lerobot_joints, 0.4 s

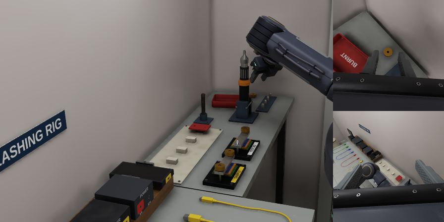R joints 40 -28 33 77 49 83 130, 327 -116 583, 59 70 -41, 76 -64 1, 110. L joints -27 73 46 77 -97 48 -118, 463 -312 81, 47 -47 -75, -71 -70 0, 40. Torso joints 424. Camera 69 1428 619, 38 -86 -35, -92 -39 -5
{"right_j1.pos": 40.5, "right_j2.pos": -28.1, "right_j3.pos": 32.6, "right_j4.pos": 77.4, "right_j5.pos": 49.4, "right_j6.pos": 83.2, "right_j7.pos": 130.0, "right_grip.pos": 100, "left_j1.pos": -27.3, "left_j2.pos": 73.4, "left_j3.pos": 46.5, "left_j4.pos": 77.4, "left_j5.pos": -97.2, "left_j6.pos": 47.9, "left_j7.pos": -117.9, "left_grip.pos": 36, "t1.pos": 424.0}

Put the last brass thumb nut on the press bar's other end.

{"right_j1.pos": 40.4, "right_j2.pos": -28.1, "right_j3.pos": 32.5, "right_j4.pos": 77.4, "right_j5.pos": 49.4, "right_j6.pos": 83.2, "right_j7.pos": 130.0, "right_grip.pos": 100, "left_j1.pos": -28.7, "left_j2.pos": 77.8, "left_j3.pos": 43.5, "left_j4.pos": 73.5, "left_j5.pos": -100.8, "left_j6.pos": 44.5, "left_j7.pos": -115.7, "left_grip.pos": 36, "t1.pos": 424.0}
